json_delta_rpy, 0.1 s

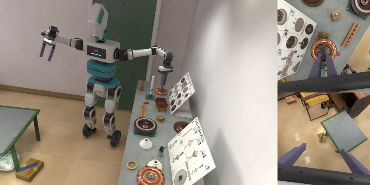R 424 -347 321, 39 -12 -91, -34 -94 -2, 128. L 160 685 238, 0 0 -100, 76 -65 0, 14. Base. Camera 1787 970 1024, -84 -26 -48, -35 93 11

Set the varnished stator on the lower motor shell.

{"right": {"position": {"x": 0.0, "y": -0.3, "z": 0.2}}, "left": {"position": {"x": 0.3, "y": -0.6, "z": -0.3}, "grip": 0.00}, "base": {"forward": 30.8, "left": -0.9, "turn_left": -1.2}}
